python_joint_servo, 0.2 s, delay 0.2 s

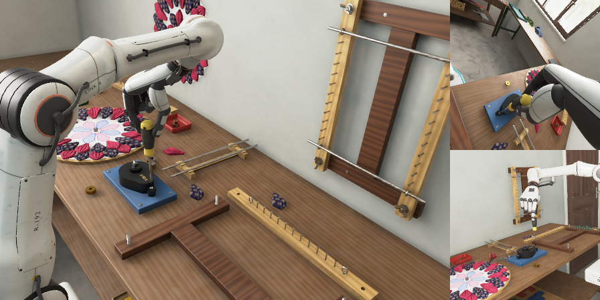R joints -17 9 83 0 116 -144, 469 264 1035, 5 6 -100, -52 85 3, 12, tips 21 42 176, 22 89 178, 9 64 89, -14 61 79, -31 59 73. Torso joints 335. Base. Camera 7 -564 1524, 57 65 -50, 77 -64 5
arm.servo_j([-0.289, 0.155, 1.452, -0.002, 2.020, -2.517])
arm.gripper.move(0.012)
arm.move_thumb(0.021, 0.042, 0.176)
arm.move_index(0.022, 0.089, 0.178)
arm.move_middle(0.009, 0.064, 0.089)
arm.move_ring(-0.014, 0.061, 0.079)
arm.move_little(-0.031, 0.059, 0.073)
torso.move(0.335)
base.move(0.000, 0.000, 0.000)

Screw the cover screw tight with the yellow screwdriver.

arm.servo_j([-0.291, 0.156, 1.455, -0.002, 2.013, -2.507])
arm.gripper.move(0.000)
arm.move_thumb(0.025, 0.079, 0.162)
arm.move_index(0.028, 0.053, 0.164)
arm.move_middle(0.009, 0.063, 0.090)
arm.move_ring(-0.015, 0.061, 0.079)
arm.move_little(-0.030, 0.059, 0.073)
